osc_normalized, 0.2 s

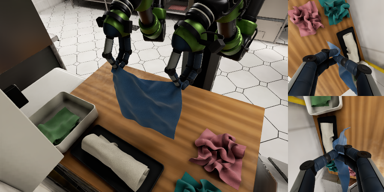R 637 -107 290, 34 0 -94, -94 7 -34, 0, tips 0 -5 141, 12 6 144, -12 6 144. L 635 97 292, 34 0 -94, 81 -51 30, 0, tips 0 4 141, 12 -4 144, -12 -3 144. Base. Camera 961 200 600, -57 -39 -72, -49 87 -7

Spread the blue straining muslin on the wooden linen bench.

[0.000, 0.000, 0.000, 0.000, 0.000, 0.000, 1.00, 0.000, 0.000, 0.000, 0.000, 0.000, 0.000, 0.000, 0.000, 0.000, 0.000, 0.000, 0.000, 0.000, 0.000, 0.000, 1.00, 0.000, 0.000, 0.000, 0.000, 0.000, 0.000, 0.000, 0.000, 0.000, 0.000, 0.000, 0.000]
